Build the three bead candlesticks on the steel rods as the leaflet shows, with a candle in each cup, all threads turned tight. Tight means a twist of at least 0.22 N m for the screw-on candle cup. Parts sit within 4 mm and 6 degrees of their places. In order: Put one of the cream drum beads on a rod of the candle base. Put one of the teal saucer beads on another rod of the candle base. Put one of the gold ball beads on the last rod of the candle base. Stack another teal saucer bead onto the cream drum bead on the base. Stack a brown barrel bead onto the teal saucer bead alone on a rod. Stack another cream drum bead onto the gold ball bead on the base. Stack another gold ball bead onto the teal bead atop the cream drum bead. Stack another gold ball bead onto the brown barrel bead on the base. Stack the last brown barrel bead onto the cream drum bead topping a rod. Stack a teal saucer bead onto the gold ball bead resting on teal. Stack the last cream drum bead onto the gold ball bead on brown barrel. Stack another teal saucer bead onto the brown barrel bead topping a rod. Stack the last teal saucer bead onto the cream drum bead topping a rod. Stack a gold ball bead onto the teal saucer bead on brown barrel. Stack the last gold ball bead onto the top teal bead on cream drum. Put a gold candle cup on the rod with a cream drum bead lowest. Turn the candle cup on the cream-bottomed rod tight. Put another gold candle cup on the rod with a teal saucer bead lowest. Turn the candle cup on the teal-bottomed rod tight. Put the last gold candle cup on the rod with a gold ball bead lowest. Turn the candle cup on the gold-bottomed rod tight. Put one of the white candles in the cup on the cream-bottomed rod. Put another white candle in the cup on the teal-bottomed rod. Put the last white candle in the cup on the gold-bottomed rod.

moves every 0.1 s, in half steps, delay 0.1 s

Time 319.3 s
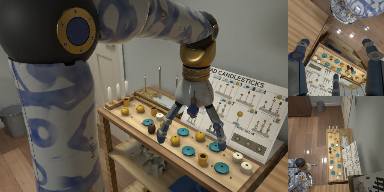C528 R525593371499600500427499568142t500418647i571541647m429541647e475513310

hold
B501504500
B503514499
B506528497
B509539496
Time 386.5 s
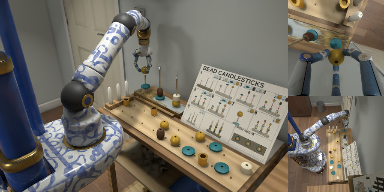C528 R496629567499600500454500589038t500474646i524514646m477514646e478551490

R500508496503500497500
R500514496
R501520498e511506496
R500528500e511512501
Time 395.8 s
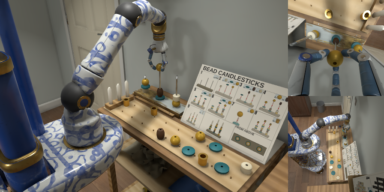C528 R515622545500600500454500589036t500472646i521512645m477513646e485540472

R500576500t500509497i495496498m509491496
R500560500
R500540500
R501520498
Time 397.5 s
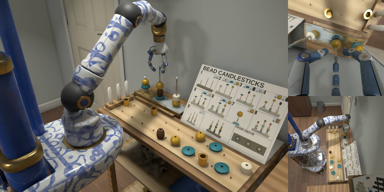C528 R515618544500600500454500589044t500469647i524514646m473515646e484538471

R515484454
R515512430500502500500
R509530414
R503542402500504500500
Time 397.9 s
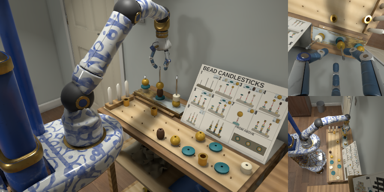C528 R518614535500600500455500589047t500469647i527516647m473516646e483534464

R498548400
R494550398499504502500
R494550400
R491552401497504501500
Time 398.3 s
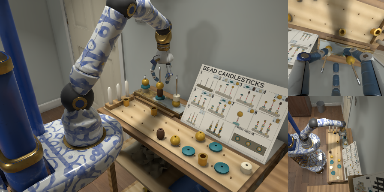C528 R519623515500600501457499590047t500469647i527516647m473516646e480526451

R488552402
R486550401499504502500
R486550401
R486552403
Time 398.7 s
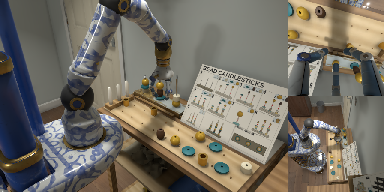C528 R516634494499600501459499591047t500469647i527516647m473516646e476522443

R484552402498502499500
R482552406498504499500
R483550413
R487542432499502502500
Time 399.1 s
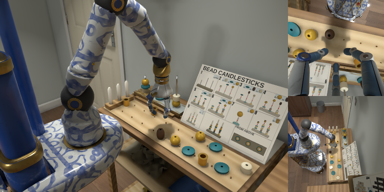C528 R513647472500600501462499592047t500469647i527516647m473516646e475521436

R490532456
R495518478
hold
hold
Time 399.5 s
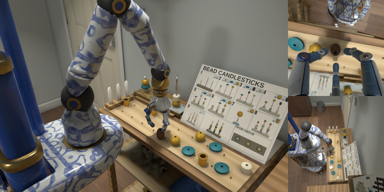C528 R511653463499600501462499592047t500469647i527516647m473516646e477522435

hold
hold
R500518500
R500534500t500503500i497499500m502499500
R502540501t500502499i497498499
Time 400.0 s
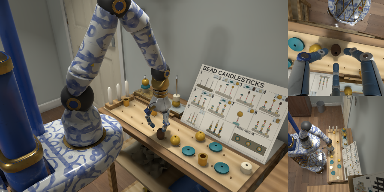C528 R511654463499600500462499593047t500469647i527516647m473516646e478523435

R502536501t500505498i493496497m507496498
R500530500t500500501i500499500m500501500
R498524499t500502500i497498499m503498499
R498514499t500499501i502501501m499500501
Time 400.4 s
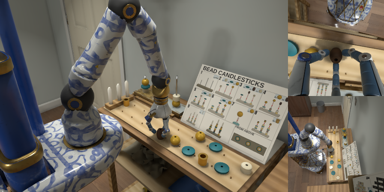C528 R511661463498600500462499592038t500472646i523513645m477513645e484527438

Rt500502499i498499500m502498500
Rt500505498i494497498m506497498
Rt500501500i499500500m501500500
Rt500503500i497498499m504498499
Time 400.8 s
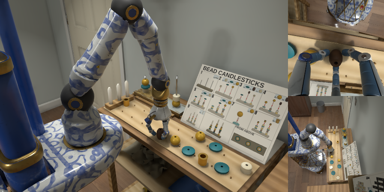C528 R511663463499600500462499593035t500474646i522512645m478512646e486527439

Rt500506499i494496498m507496498
Rt500507498i492495497m508495497
R502496501t500508498i491495497m509495497
R501476503
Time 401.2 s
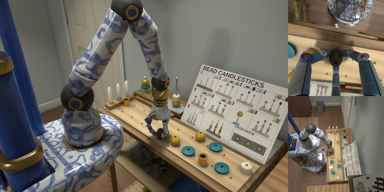C528 R511663463499600500462499593031t500476646i520511645m480511645e485527439

R503452508
R511432525t500507497
R521420545500498500500
R527414561500496500500
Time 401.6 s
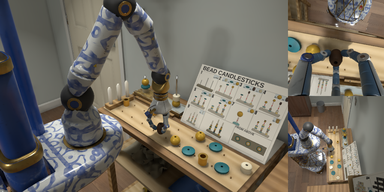C528 R512655466499600500462499593030t500476646i520512645m480512646e479523436

R530414569500496500500
R533416577499496502500
R534420580499496502500
R535424582500496500500
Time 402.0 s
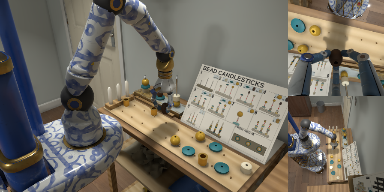C528 R519635482499600500459500591030t500476646i520512645m480512646e473521439

R536426583502496501500
R537430588502496501500
R537434590500496500500
R538440595500496500500
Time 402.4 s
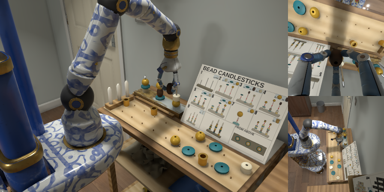C528 R525621497499600500457499590030t500476646i520512645m480512646e476523443

R539448596
R537464586501498498500
R530480573501498498500
R519496549e530534531
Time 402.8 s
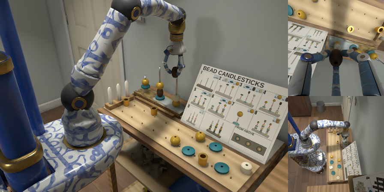C528 R533610515499600500455500589030t500476646i520512645m480512646e485530453

R512506527
hold
Rt500504499i495496498m505497498
hold
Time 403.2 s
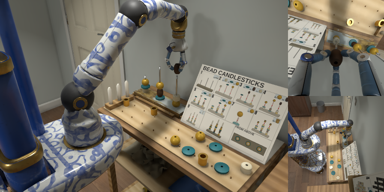C528 R536610522499600500454500589030t500476646i520512645m480512646e489535458

hold
R500510500i494497498
R500522500
R500528500499500502500
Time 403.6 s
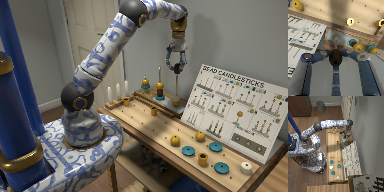C528 R536611522499600500454500589031t500476646i520511646m480512646e489535457

R500528500
R500540500
R500556500
R500570500
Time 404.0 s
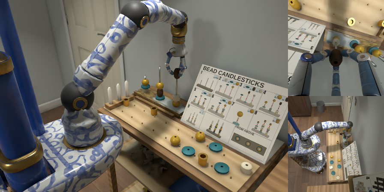C528 R536618522498600500454500589031t500476646i520512646m480512646e491537458

R500572500
R500572500t500505498i493496497m506497498
R500566500t500506497i492495496m507496497
R500552500t500507497i491494496m508496497
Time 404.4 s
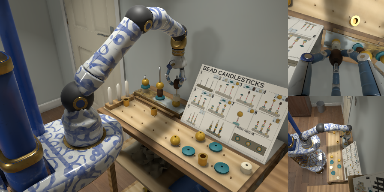C528 R536634523498600499454500589031t500476646i520512646m480512646e495542461

R498534499
R498516499
hold
hold
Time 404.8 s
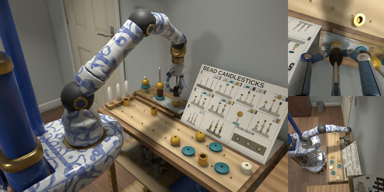C528 R535641523498600499454500589030t500476646i520512645m480512646e496543461

Rt500505498i493496497m506497497
R501494498t500502499i498499499m502499499
R501472498t500499500i501500500m499500500
R500446500t500499500i501501500m499501500
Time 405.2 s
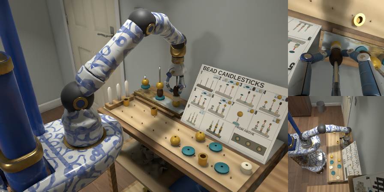C528 R535640522498600499454500589031t500476646i521512646m480512646e496543461

R500418500t500498500i501501500m498501500
R502402501t500500499i500499500m500500499
R503410495500502500500t500497500i502501500m498501500
R504428486498504499500t500491501i508504501m492505501
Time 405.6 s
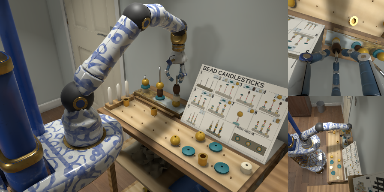C528 R536621522499600500455500589035t500474645i522512646m479513645e491537458

R505456469498506499500t500486501i513508500m487508501
R506480450499506502500t500488501i511507501m488507501
R507506424499508502500
R507524404500510500500i503502500
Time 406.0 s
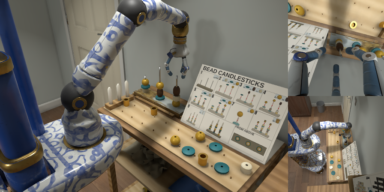C528 R537616512499600500459500591063t500460647i534520647m466520646e487532452

R504536396500510500500i502501500
R503540398500512500500m499500500
R503544398499512502500
R502548397499512502500e492488455
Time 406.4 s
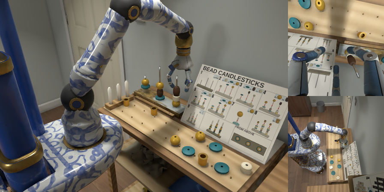C528 R538623493499600500466500594065t500460647i535521647m465521647e484527444

R502550397500512500500e495492458
R501550399500514500500e495494463
R500550401498514499500e498498466
R500552401498512499500e503502466
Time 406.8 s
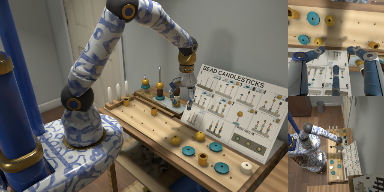C528 R538633472499600501475499597065t500460647i535521647m465520646e483525435

R500554401500512500500e506504468
R499554402500510500500e511508467
R499554407500510500500
R498552413498508499500
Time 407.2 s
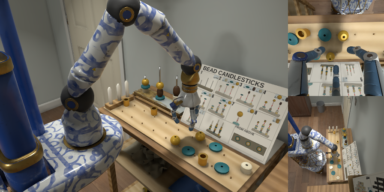C528 R538645452499600501483499598065t500460647i535521647m465520646e484526428

R499546431498506499500
R501534456500504500500
R501518478
hold
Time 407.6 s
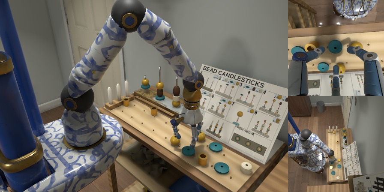C528 R539653439499600501487499599065t500460647i535521647m465520646e488529422

hold
hold
hold
R497520501
R497540501t500503500i498498500m502499500
